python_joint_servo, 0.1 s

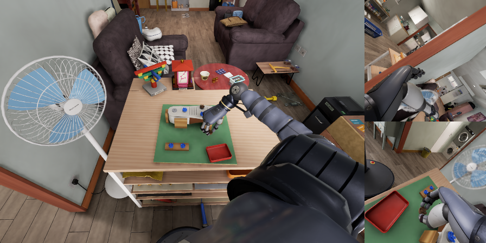R joints -8 55 12 95 92 -85 -77, 388 -425 889, 1 0 -100, 27 96 0, 18, tips 14 30 125, 24 62 125, 6 63 125, -10 43 56, -22 42 51. L joints 18 28 51 119 83 -78 68, 459 419 1293, 52 -84 13, -85 -52 3, 96, tips 15 12 123, 21 -106 124, 4 -106 125, -13 -107 122, -28 -104 102. Torso joints 759. Base. Head -37 49. Camera 112 -47 1468, 53 -40 -75, -60 -80 0
right.servo_j([-0.138, 0.962, 0.201, 1.650, 1.604, -1.488, -1.349])
right.gripper.move(0.018)
right.move_thumb(0.014, 0.030, 0.125)
right.move_index(0.024, 0.062, 0.125)
right.move_middle(0.006, 0.063, 0.125)
right.move_ring(-0.010, 0.043, 0.056)
right.move_little(-0.022, 0.042, 0.051)
left.servo_j([0.313, 0.490, 0.898, 2.071, 1.440, -1.358, 1.183])
left.gripper.move(0.096)
left.move_thumb(0.015, 0.012, 0.123)
left.move_index(0.021, -0.106, 0.124)
left.move_middle(0.004, -0.106, 0.125)
left.move_ring(-0.013, -0.107, 0.122)
left.move_little(-0.028, -0.104, 0.102)
torso.move(0.759)
base.move(0.000, 0.000, 0.000)
head.move(-0.648, 0.850)

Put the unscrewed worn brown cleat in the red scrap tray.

right.servo_j([-0.325, 0.927, 0.314, 1.694, 1.592, -1.446, -1.405])
right.gripper.move(0.003)
right.move_thumb(0.016, 0.042, 0.122)
right.move_index(0.023, 0.057, 0.124)
right.move_middle(0.006, 0.059, 0.124)
right.move_ring(-0.010, 0.042, 0.056)
right.move_little(-0.021, 0.041, 0.051)
left.servo_j([0.312, 0.490, 0.898, 2.071, 1.440, -1.358, 1.183])
head.move(-0.647, 0.850)
